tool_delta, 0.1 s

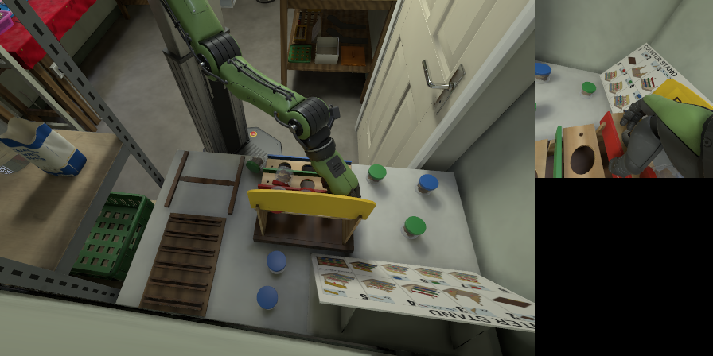R 139 582 300, 1 100 -1, 62 -2 -78, 56, tips 15 11 124, 24 83 125, 6 83 125, -10 40 66. Base. Camera 741, -5 85 52, 100 6 0

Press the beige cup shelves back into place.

R502499491501500499499t501500500i500499500m500499501r500500500 B500500500
